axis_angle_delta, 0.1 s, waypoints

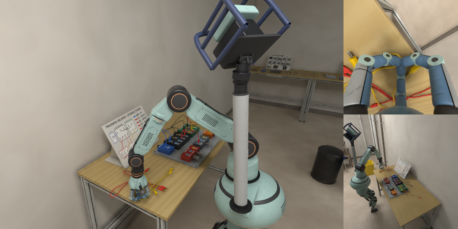R 392 285 826, 0 0 -100, 92 40 -1, 0, tips 0 -7 133, 7 5 133, -6 5 133. Base. Camera -203 926 1661, 48 -78 -39, -85 -53 0

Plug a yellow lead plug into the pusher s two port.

position: 0.0 0.0 0.0; rotation: 0.00 0.00 -1.00 25.5; thumb: 0.0 1.0 -0.7; index: -1.1 -0.8 -0.9; middle: 1.1 -0.7 -0.9
base: 0.0 -0.1 0.0
